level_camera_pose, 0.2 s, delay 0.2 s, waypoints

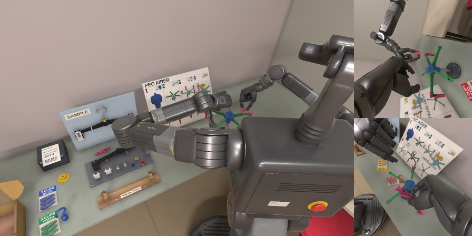R 359 694 826, -7 93 -37, -81 16 56, 2, tips 15 36 124, 15 60 126, 7 45 62, -10 43 56, -22 42 51. L 220 655 783, 5 75 66, -97 20 -16, 21, tips 15 -22 124, 15 -72 126, 7 -43 74, -10 -40 66, -21 -39 59. Base. Camera 1709, 1 68 73, 100 -1 0
R590673456493593463419516556002t500500500i500500500m500500500r500500500l500500500 L555664446505575566403520484021t500500500i500500500m500500500r500500500l500500500 B500500500

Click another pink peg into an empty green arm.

R595672461493590458415516550001t501512496i502487496r500499500l501500500 L579664441532554578405521524020
